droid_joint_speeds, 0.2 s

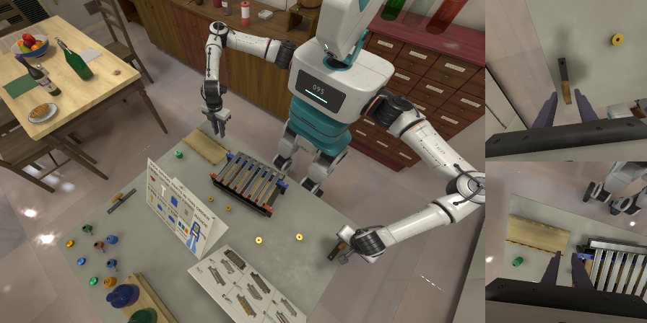R joints 112 59 -114 110 97 -79 34, 441 -285 202, 5 2 -100, -24 97 1, 27. L joints 95 70 -118 93 -85 79 21, 382 442 77, -21 0 -98, 0 -100 0, 43. Torso joints 400. Base. Camera 755 276 986, -31 -40 -86, -73 68 -5

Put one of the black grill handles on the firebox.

[0.00, 0.00, 0.00, 0.00, 0.00, 0.00, 0.00, 0.79, -0.29, -0.13, -0.04, -0.16, -0.03, -0.31, -0.03, 0.66, 0.000, 0.000, 0.000, 0.00]
